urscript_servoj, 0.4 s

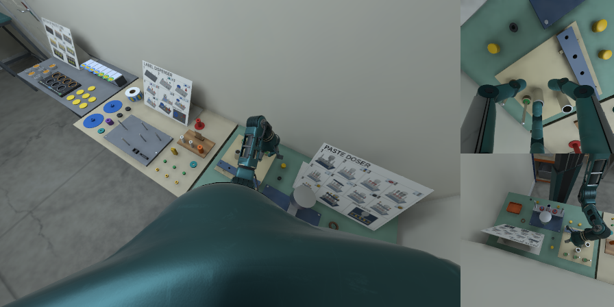R joints 22 24 88 -40 -101 -113, 460 -230 138, -1 0 -100, 20 98 0, 44, tips 0 -30 153, 26 15 153, -26 15 153. Torso joints 772. Base. Camera 95 -8 842, 49 -6 -87, -12 -99 0
servoj([0.3860, 0.4245, 1.5330, -0.6995, -1.7577, -1.9712])
rq_move(180)
set_thumb([0.000, -0.030, 0.153])
set_index([0.026, 0.015, 0.153])
set_middle([-0.026, 0.015, 0.153])
set_torso([0.772])
set_base([0.000, 0.000, 0.0000])

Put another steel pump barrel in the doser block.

servoj([0.2823, 0.6076, 1.0839, -0.6973, -1.6267, -1.6981])
rq_move(179)
set_base([0.000, 0.000, 0.0002])
